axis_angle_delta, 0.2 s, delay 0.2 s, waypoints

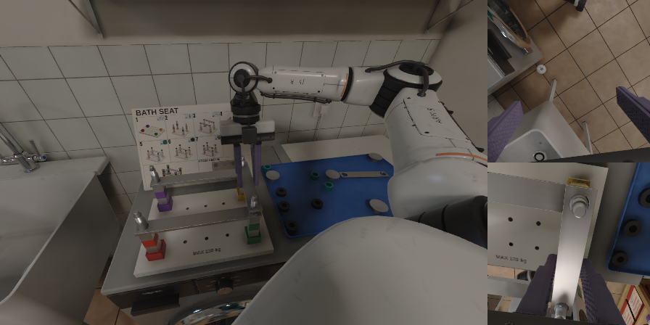R 391 -346 167, -17 13 -98, -58 -81 0, 33. L 400 240 286, 0 0 -100, -48 88 0, 128. Base. Head -46 37. Camera 130 -62 522, 56 -57 -60, -72 -70 0

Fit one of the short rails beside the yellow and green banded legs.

right position: 0.0 0.0 -0.3; rotation: -0.89 -0.41 0.20 0.4; gripper: 2.4
left position: 0.0 0.0 0.0
base: 0.0 0.0 0.0
head: 0.2 0.0
